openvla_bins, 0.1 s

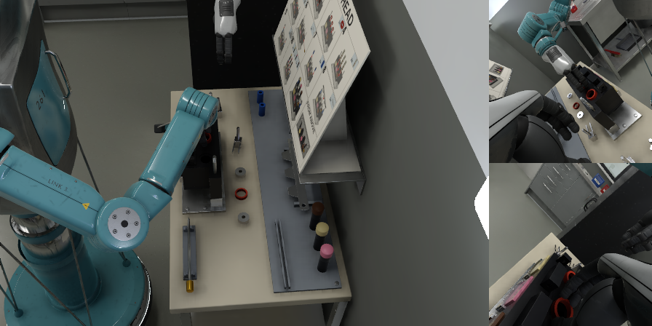R -96 -66 1273, 7 63 77, -2 -78 63, 24, tips 15 26 124, 24 66 125, 6 66 125. L -52 -277 1345, -2 64 77, -9 -77 64, 36, tips 15 -21 124, 24 -72 126, 7 -72 125. Base. Camera 1075, 2 -64 -77

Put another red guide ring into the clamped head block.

127 128 128 128 128 128 26 128 128 128 128 128 128 128 128 128 128 128 128 128 128 128 95 128 128 128 128 128 128 128 128 128 128 128 128
